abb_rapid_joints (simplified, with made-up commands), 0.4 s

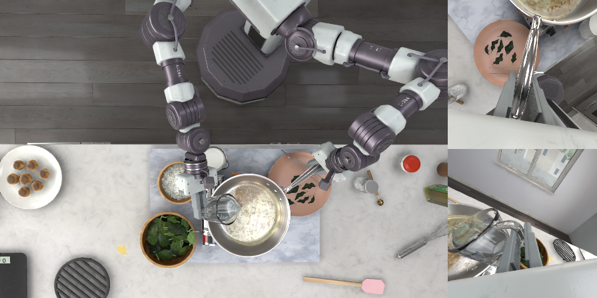R joints 112 -21 -103 52 -16 -10 -97, 647 388 278, 59 78 -20, 69 -37 62, 9. L joints 37 129 -23 119 -69 31 -70, 305 520 174, 34 -1 -94, -2 -100 0, 23. Torso joints 642. Camera 482 250 1228, -1 4 -100, -74 67 4
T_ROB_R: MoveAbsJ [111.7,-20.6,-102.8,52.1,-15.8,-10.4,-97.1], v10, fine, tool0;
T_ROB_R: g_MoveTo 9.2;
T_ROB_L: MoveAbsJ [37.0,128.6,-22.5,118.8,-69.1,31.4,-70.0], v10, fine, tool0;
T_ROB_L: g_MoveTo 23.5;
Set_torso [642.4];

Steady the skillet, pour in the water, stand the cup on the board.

T_ROB_R: MoveAbsJ [113.0,-21.1,-105.0,52.5,-14.2,-10.8,-100.4], v30, fine, tool0;
T_ROB_R: g_MoveTo 0.0;
T_ROB_L: MoveAbsJ [37.1,128.6,-22.6,118.9,-69.1,31.3,-69.9], v10, fine, tool0;
T_ROB_L: g_MoveTo 0.0;
